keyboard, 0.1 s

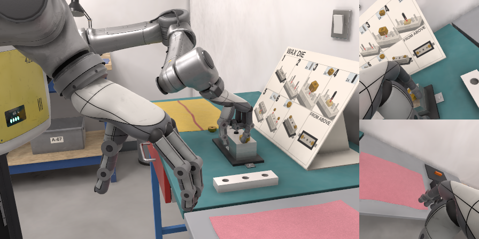R -52 225 423, 0 100 0, 96 0 -28, 104, tips 9 -10 133, 25 112 135, 7 113 135, -11 113 131. L 137 353 905, 0 100 0, -90 0 -43, 22, tips 14 -20 134, 17 -70 134, 7 -47 80, -11 -43 71. Base. Camera 1278, -1 31 95, 100 4 0

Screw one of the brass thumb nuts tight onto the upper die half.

L> a2 s1 z4 index 0 -6 1
